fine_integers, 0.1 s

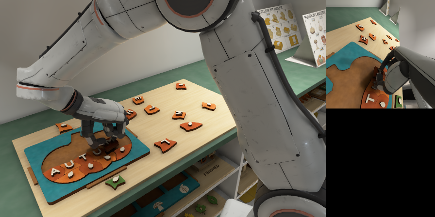R 558 -101 847, -2 -5 -100, -41 -91 5, 8, tips 25 46 155, 25 85 157, 9 64 89, -15 61 79, -31 59 72. Base. Camera 110 336 1313, 43 -75 -50, -87 -49 -3
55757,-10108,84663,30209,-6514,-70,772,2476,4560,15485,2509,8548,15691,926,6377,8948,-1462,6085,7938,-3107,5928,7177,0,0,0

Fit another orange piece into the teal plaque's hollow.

55793,-10142,84081,30199,-6581,41,0,2532,5181,15243,2608,7930,15432,928,6386,8948,-1498,6134,7905,-3039,5921,7172,-9,-10,0
